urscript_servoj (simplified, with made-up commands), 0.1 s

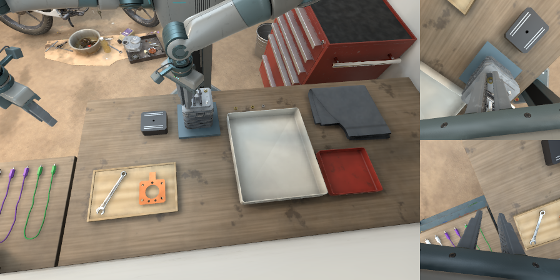R joints 124 67 -113 94 -77 98 -123, 558 -511 227, 0 0 -100, 52 85 0, 33. L joints 121 7 -110 101 -62 71 41, 513 -62 188, 0 0 -100, -68 -73 0, 12. Torso joints 670. Base. Camera 973 -44 813, -43 7 -90, 12 99 2
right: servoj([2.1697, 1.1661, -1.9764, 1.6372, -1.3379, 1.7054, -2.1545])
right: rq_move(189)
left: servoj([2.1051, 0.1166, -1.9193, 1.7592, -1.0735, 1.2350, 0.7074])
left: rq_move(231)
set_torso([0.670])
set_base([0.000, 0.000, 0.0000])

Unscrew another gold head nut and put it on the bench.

right: servoj([2.1692, 1.1651, -1.9765, 1.6363, -1.3379, 1.7049, -2.1546])
left: servoj([2.1200, 0.1142, -1.9361, 1.7607, -1.0634, 1.2183, 0.8176])
left: rq_move(255)
